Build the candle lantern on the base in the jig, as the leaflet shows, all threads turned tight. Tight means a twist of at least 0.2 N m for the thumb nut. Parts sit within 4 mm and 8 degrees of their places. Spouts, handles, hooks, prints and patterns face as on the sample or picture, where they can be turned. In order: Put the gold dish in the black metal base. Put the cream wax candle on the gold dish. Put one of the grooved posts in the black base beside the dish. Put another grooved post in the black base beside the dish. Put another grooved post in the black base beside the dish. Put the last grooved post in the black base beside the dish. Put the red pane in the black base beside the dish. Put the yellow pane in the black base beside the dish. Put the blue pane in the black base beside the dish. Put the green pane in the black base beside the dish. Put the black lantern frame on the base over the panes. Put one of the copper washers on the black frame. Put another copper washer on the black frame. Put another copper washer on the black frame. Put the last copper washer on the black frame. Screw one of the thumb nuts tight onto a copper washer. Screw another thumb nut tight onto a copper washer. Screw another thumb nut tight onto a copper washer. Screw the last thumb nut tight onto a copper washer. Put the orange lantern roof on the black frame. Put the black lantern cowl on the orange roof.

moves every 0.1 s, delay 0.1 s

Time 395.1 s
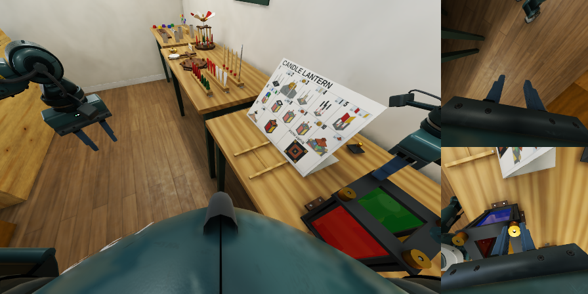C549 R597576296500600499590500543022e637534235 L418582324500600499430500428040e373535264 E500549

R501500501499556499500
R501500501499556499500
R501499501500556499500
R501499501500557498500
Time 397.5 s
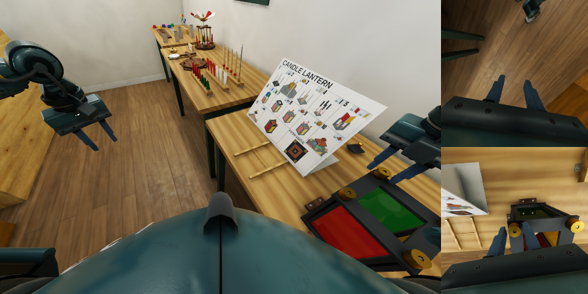C549 R597576296501600500555499417034e637534235 L418581324500600499430500428040e373535264 E500549

R500500500500444501500
R500500500501444500500
R500500500501444500500e501503500
R500500500500444500500
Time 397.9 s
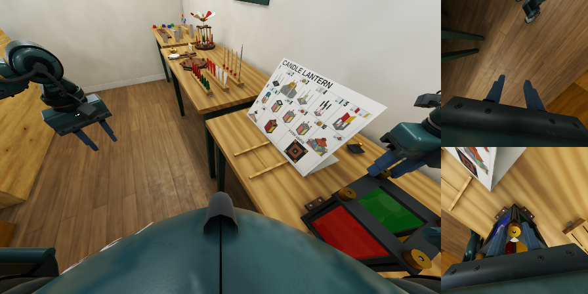C549 R597576296500600500600500497034e637533234 L418581324500600499430500428040e373535264 E500549

R500500500500444500500
R500500500500444500500
R500500500500444500500
R500500500500444500500
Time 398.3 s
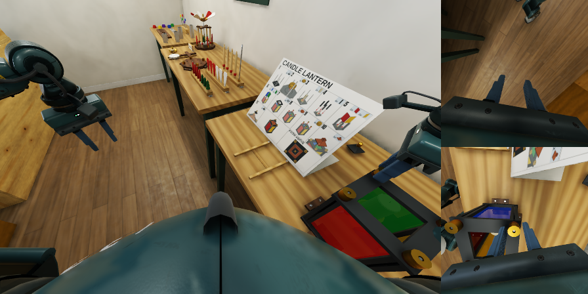C549 R597576296500600500576500565034e637534234 L418581324500600499430500428040e373535264 E500549

R500500500500444501500
R500500500500444501500
R500500500500444500500
R500500500500444500500
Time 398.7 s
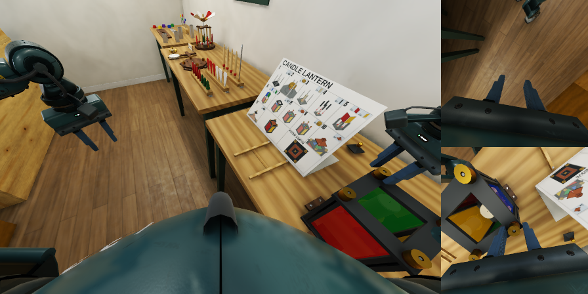C549 R597576296499600500491500600034e637534234 L418581324500600499430500428040e373535264 E500549

R500500500500444500500
R500500500500444500500
R500500500500444500500
R500500500500444500500
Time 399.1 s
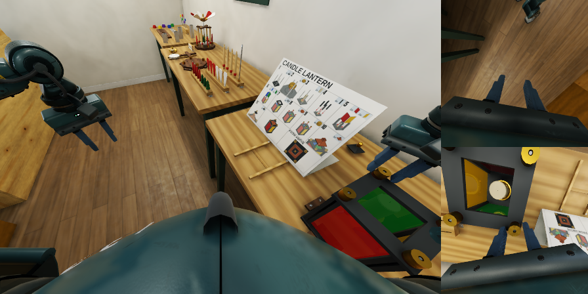C549 R597576296500600499419501558034e637534235 L418581324500600499430500428040e373535264 E500549

R500500500500445500500
R500500500500451500500
R500500500500460501500
R500500500500477500500
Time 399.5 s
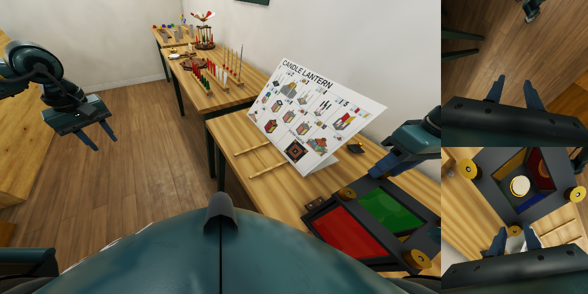C549 R597576296501600499400501492034e637534235 L418581324500600499430500428040e373535264 E500549

R500500500500492500500
hold
hold
R500500500500517500466
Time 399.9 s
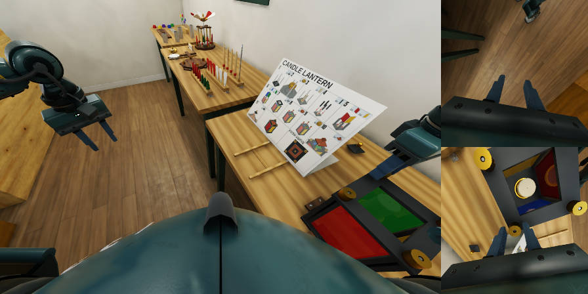C549 R597576296500600499404500472034e637534235 L418581324500600499430500428040e373535264 E500549

R500500500500535499500
R500500500500546499500
R501500500500552500500e501502500
R501500500500555499500
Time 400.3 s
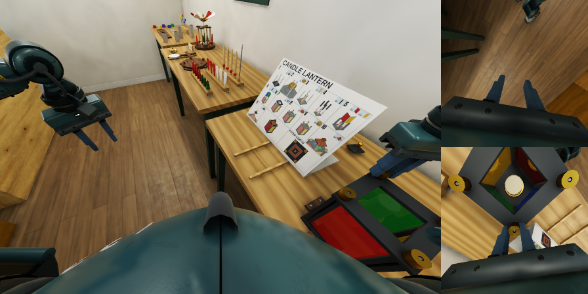C549 R597576296500600499403501525022e637534235 L418581324500600499430500428040e373535264 E500549

R501500500500556499500
R500500500500556499500
R500500500500556499500
R500500500500557499500
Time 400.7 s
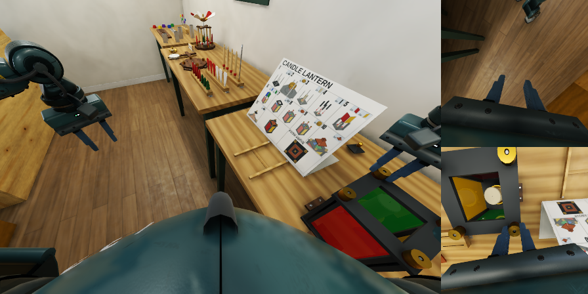C549 R597576296500600499455501589022e637534235 L418581324500600499430500428040e373535264 E500549

R501500500500557499500
R501500500499556499500
R500500500499556499500
R500500500499556499500
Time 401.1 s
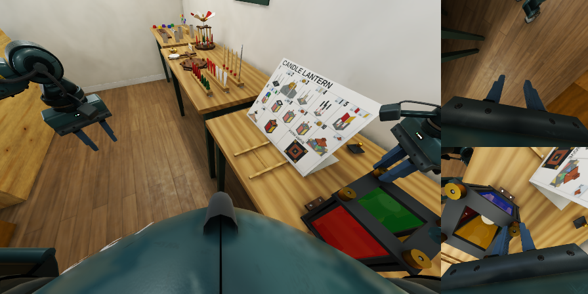C549 R597577296500600500528500596022e637534234 L418581324500600499430500428040e373535264 E500549

R500500500499556499500
R501500500499556499500
R501500500499556499500
R501500500499556499500
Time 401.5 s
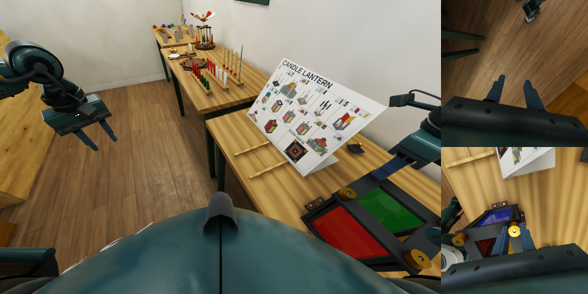C549 R597577296500600500590500543022e637533234 L418581324500600499430500428040e373535264 E500549

R501500500499556499500e501503503
R501500500499557499500
R501500500499557499500
R501500500499556499500
